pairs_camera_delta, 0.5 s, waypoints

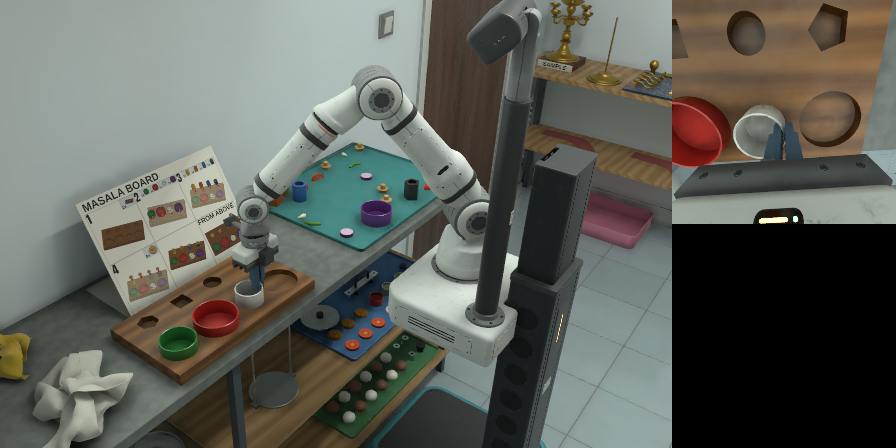R -190 146 1652, 0 86 52, 60 -41 69, 4. Base. Camera 1043, 1 -86 -52

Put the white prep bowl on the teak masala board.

position x=+0 y=+8 z=+5 rotation rx=+0.0 ry=+0.0 rz=+0.1 grip=-4 | base forward=+0 left=+0 turn_left=+0.0
